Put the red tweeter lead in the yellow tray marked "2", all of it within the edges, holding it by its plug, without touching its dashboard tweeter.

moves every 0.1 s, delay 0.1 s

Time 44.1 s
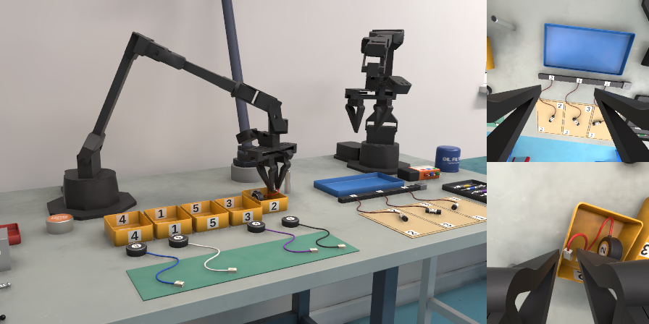C514 R518589536500600500430500428018 L583555557499600499590501544066

hold
hold
hold
R501493497500509498500
R500488495500520497500
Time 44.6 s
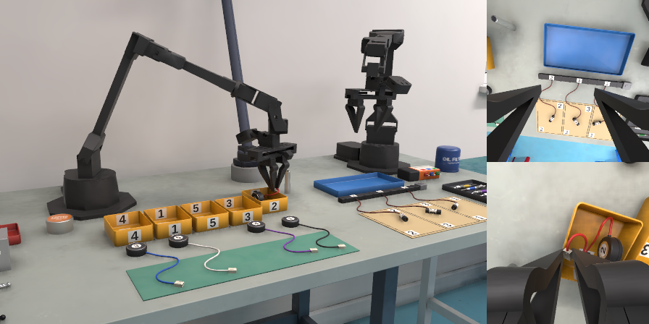C514 R518589536500600500430500428010 L583555557499600499590501544066

R500486491501536496500
R499484488501548496500
R501484486501559496500
R503485488501564496500
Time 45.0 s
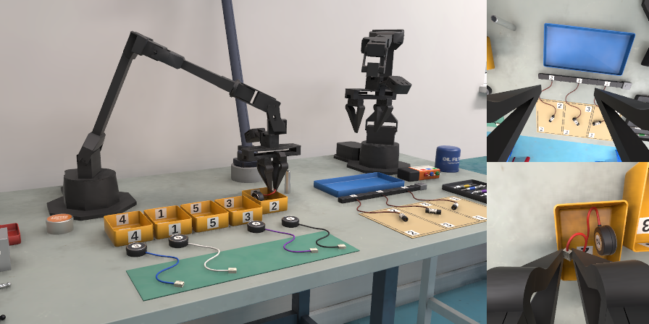C514 R517588533500600500407500464010 L583555557499600499590501545066

R505487490501567497500
R506488491501567497500
R506490490501568497500
R508491490501568497500
